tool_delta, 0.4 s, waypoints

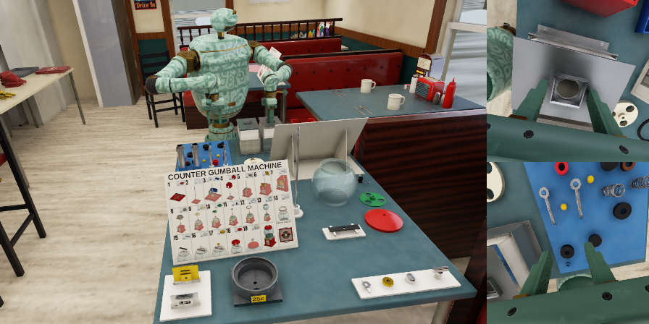R -172 596 1597, 1 100 0, -99 1 -11, 46. L 122 619 1685, 0 100 0, 12 0 -99, 56. Base. Camera 778, -2 46 89, 100 4 0

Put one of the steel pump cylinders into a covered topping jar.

R591556489500500500500 L534454481500500501500 B500500500
